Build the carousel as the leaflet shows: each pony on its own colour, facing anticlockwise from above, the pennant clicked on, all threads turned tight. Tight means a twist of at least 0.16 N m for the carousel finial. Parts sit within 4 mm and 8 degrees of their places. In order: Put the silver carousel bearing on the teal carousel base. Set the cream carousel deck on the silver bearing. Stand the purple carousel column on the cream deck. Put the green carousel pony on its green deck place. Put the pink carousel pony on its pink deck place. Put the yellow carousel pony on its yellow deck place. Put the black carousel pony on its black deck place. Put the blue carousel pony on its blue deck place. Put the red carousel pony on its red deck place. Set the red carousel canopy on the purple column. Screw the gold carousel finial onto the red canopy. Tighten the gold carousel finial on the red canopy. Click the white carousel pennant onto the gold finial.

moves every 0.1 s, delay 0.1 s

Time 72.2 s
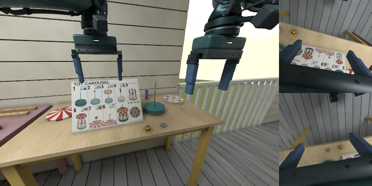C519 R543520311500600501404500473110e599492267 L465516327500600500404500473110e440487261 E484519

hold
E510501
E535504
E568509
E597512
E612514
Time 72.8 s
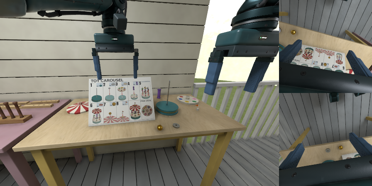C521 R562519298500600501400500496110e606491242 L490515332500600500400500496110e450486274 E497521

E608514
E586511
E553507
hold
hold
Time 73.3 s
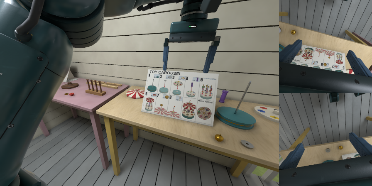C524 R587518265500600501407500537110e604490196 L534514325500600500407500537110e474485288 E521524

hold
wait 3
E497501
E479510
E448526
E416542
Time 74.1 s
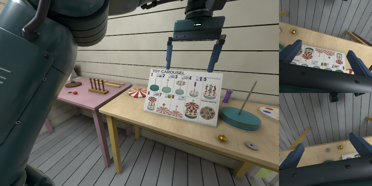C525 R586518265500600501407500537110e604489197 L533513325500600500407500537110e474485288 E521525

E395553
E392554
E408546
E440530
hold
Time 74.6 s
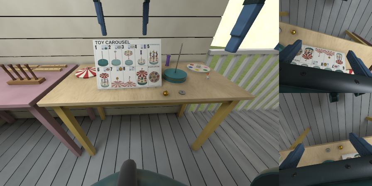C539 R555511306500600501401500487110e604483254 L480507333500600500401500487110e446478272 E492539

hold
hold
hold
hold
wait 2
R500497500e500497500 L500497500e500497500
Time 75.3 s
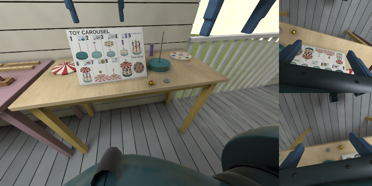C542 R547510312500600501403500477110e600482266 L469506331500600500403500477110e441477267 E486542

R500491500e500491500 L500491500e500491500
R500484500e500484500 L500484500e500484500
R500479500e500480500 L500479500e501481501
R500474500e498477500 L500474500e503481502
R500475500e498478500 L500475500e502481502
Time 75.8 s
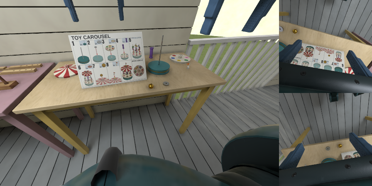C542 R547509312500600501403500477110e600483266 L469505331500600500403500477110e442478267 E486542

R500479500e500479500 L500479500e500480501
R500481500e500480500 L500481500e500479500
R500480500e500480500 L500481500e500480500
R500480500e500480500 L500480500e500480500
R500481500e500480500 L500481500e499479500
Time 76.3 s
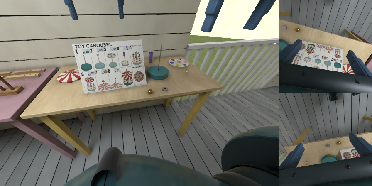C542 R547508312500600501403500477110e600482266 L469504331500600500403500477110e442479267 E486542

R500481500e500480500 L500480500e500479500
R500480500e500480500 L500480500e500480500
R500479500e500480500 L500480500e500480500
R500480500e500480500 L500481500e500480500
R500485500e502482501 L500484500e498479499
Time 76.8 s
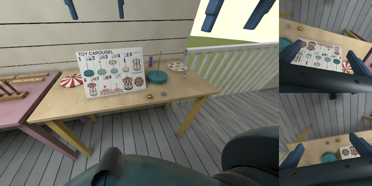C542 R547508312500600501403500477110e600482266 L469504331500600500403500477110e442479267 E486542

R500491500e503486501 L500490500e497482498
hold
hold
hold
hold
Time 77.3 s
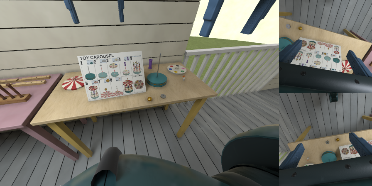C542 R547510312500600501403500477110e600482266 L469506331500600500403500477110e441477267 E486542

hold
B501499500
B507496499
L500500501 B517491498
B527486497
B536482497
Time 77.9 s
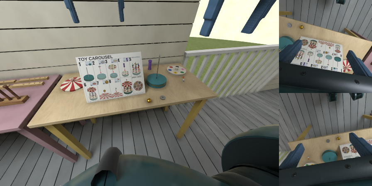C542 R547510312500600501403500477110e600482266 L469506331500600500403500477110e442477267 E486542

B544478496
B550474495
B555471494
B557470494
B557470494
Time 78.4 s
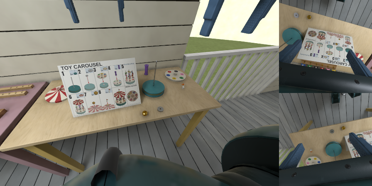C542 R547510312500600501403500477110e599482263 L469506331500600500403500477110e440477263 E486542

B557470494
B556471494
B551474495
B545477495
B538480496
